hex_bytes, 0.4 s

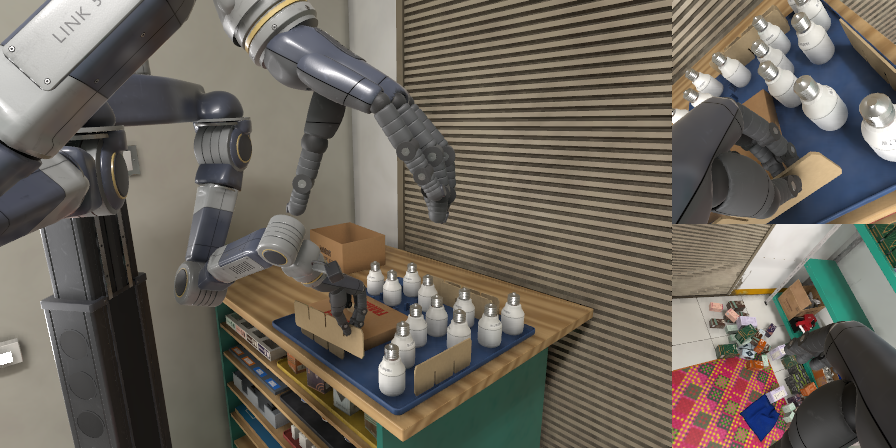R 21 76 361, 0 100 0, 98 0 -21, 96, tips 15 -12 123, 21 106 124, 4 106 125, -13 107 122, -28 104 102. L 9 407 775, 5 100 4, -78 6 -62, 0, tips 15 -41 124, 24 -54 125, 6 -54 125, -10 -40 63, -21 -39 57. Base. Camera 510, -1 25 97, 100 4 0

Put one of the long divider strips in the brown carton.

7FB8008018008008000008008008008008008008008008008008008008008008007266E843C800800800FF88008008008008008008008008008027F47CD7F87F57DC800800800
